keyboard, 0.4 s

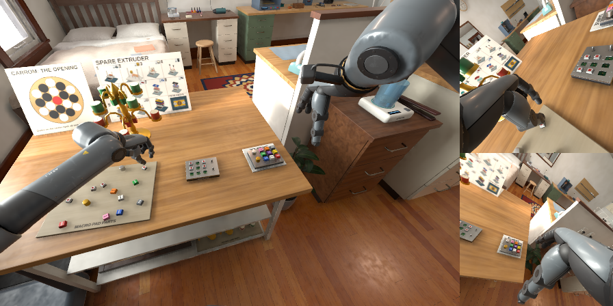R 183 263 351, 0 100 0, 7 0 100, 96, tips 17 -13 122, 29 106 123, 6 107 125, -18 107 121. L -318 528 484, 3 100 3, -28 3 -96, 9, tips 16 -29 123, 25 -64 125, 6 -44 75, -13 -40 67. Camera 1405, 0 72 69, 100 0 0

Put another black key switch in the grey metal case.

L> a33 f26 w2 q10 j1
